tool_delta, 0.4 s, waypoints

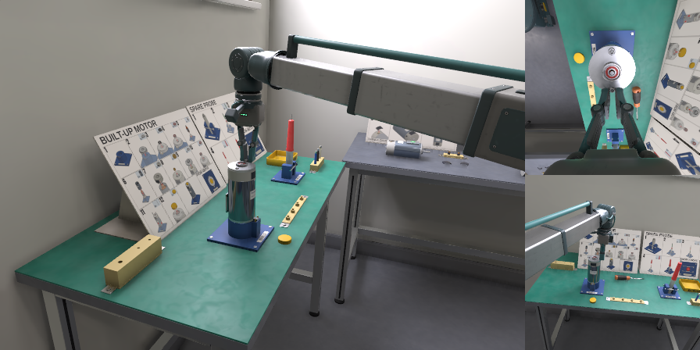R -31 288 915, 0 100 0, -94 0 33, 8. Base. Camera 500, 1 35 94, 100 -2 0

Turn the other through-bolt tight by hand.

R502494500500500580504 B500500500
